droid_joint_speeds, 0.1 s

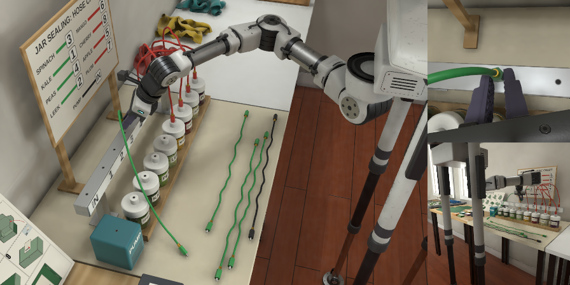R joints 42 96 -90 96 72 -63 46, 894 91 1018, 56 14 -82, 25 -97 0, 13. Torso joints 682. Base. Camera 381 1006 1896, 19 -70 -69, -97 -26 0

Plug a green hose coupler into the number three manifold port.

[0.00, 0.00, 0.00, 0.00, 0.00, 0.00, 0.00, 1.00, 0.000, 0.000, 0.000, 0.00]
